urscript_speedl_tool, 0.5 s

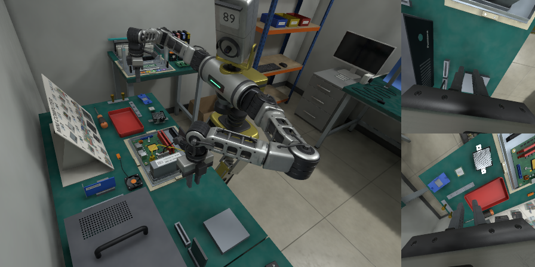R -245 557 1032, 0 100 0, 29 0 -96, 20. L 55 625 477, 4 100 -6, 84 0 54, 21. Base. Camera 777, 8 64 76, 99 -13 0

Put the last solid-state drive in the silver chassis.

speedl(in_tool([0.000, 0.000, 0.000, 0.00, 0.00, 0.00]), a=5) # right
rq_move(208) # right
speedl(in_tool([-0.210, -0.092, 0.025, 0.00, 0.09, 0.01]), a=5) # left
rq_move(207) # left
set_base([0.000, 0.000, 0.000])
